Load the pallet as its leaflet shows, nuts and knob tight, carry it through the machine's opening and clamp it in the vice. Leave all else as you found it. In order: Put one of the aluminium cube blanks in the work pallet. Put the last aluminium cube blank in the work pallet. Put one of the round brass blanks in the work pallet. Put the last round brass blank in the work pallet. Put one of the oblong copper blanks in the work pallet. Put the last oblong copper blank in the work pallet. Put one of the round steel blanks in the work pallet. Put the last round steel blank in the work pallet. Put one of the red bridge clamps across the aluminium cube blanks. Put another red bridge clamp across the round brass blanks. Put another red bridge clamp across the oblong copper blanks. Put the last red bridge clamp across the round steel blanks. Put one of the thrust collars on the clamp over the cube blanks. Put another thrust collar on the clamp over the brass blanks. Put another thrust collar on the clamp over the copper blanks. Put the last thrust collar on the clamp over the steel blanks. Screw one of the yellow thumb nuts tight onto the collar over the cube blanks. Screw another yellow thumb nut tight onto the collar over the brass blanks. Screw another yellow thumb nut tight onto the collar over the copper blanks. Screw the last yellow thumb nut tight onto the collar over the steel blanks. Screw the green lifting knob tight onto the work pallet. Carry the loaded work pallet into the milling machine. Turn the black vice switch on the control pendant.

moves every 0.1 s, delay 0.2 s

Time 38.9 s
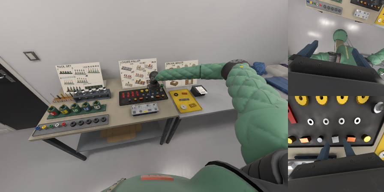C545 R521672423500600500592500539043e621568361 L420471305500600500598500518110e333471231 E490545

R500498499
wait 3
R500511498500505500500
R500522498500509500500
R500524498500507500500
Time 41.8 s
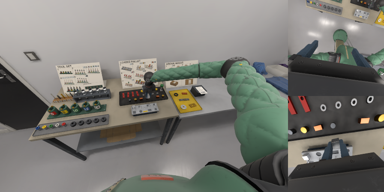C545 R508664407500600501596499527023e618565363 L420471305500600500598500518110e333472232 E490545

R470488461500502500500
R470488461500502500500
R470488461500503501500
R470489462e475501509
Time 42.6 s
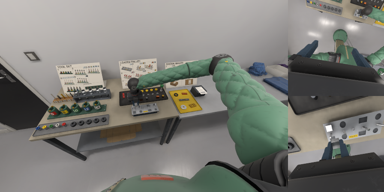C545 R481657374501600500598499520023e600565371 L420471305500600500598500518110e333471232 E490545

R501532498
R502527499
R501514499
R501504499
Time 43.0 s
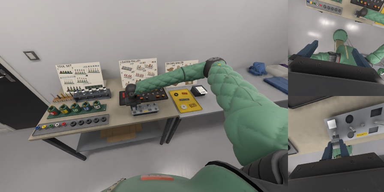C545 R479667371501600500598499519023e598570371 L420471305500600500598500518110e334471232 E490545

hold
hold
hold
hold
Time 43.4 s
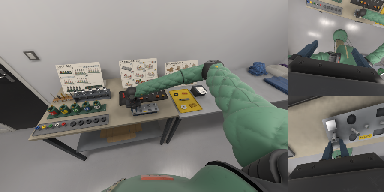C545 R479671371501600500598499519023e597573371 L420471305500600500598499518110e334471232 E490545

R502498500
R502498501
hold
R501499499
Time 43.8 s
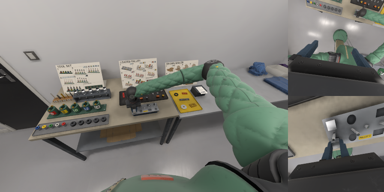C545 R479671371501600500598499519023e597572371 L420471305500600500598500518110e334471232 E490545

hold
hold
R501500499
R501501499
R501502499
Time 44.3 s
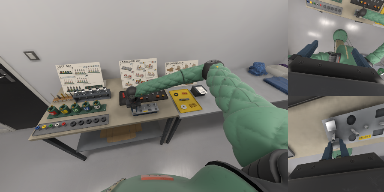C545 R479671372501600500598499519023e597572371 L420471305500600500598500518110e334471232 E490545

R501502499
R501503499
R502504499
hold
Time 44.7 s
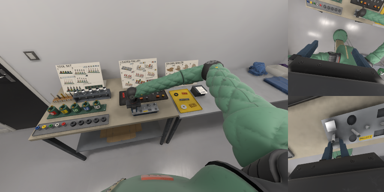C545 R479673371501600500598499519023e597573371 L420471305500600500598500518110e334471232 E490545

R501500499
hold
hold
R501500499500500500511
hold
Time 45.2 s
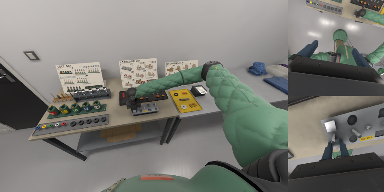C545 R479674371500600500598499519023e597574370 L420471305500600500598500518110e334471232 E490545

hold
hold
R501490499
R501475499
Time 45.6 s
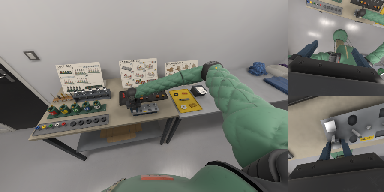C545 R479674371501600500598499519034e597574370 L420471305500600500598500518110e334471232 E490545

R501465504
R501464511
R501477523500500500503
R501494539e494496502
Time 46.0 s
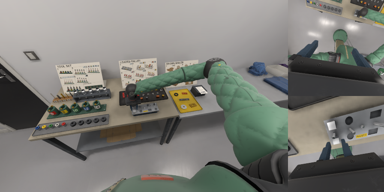C545 R479662374500600500598499519034e599568371 L420471305500600500598500518110e334471232 E490545

R501506549500500500503e489501503
R500509553
R500510552
R501508551
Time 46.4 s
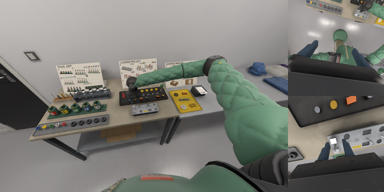C545 R479663391501600500598499519039e597567371 L420471305500600500598500518110e333471232 E490545

R501512544500500501504
R501519532
R501518518501500500500
R501508507
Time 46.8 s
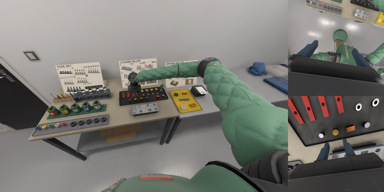C545 R478670412500600499598500519043e591572372 L420471305500600500598500518110e334471231 E490545

hold
hold
R501499499
hold
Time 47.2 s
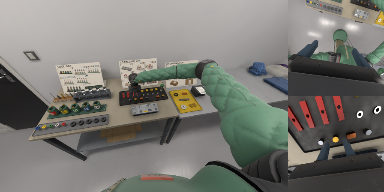C545 R478672414500600500598500519043e590573372 L420471305500600500598500518110e334471231 E490545

hold
R500499499
hold
hold
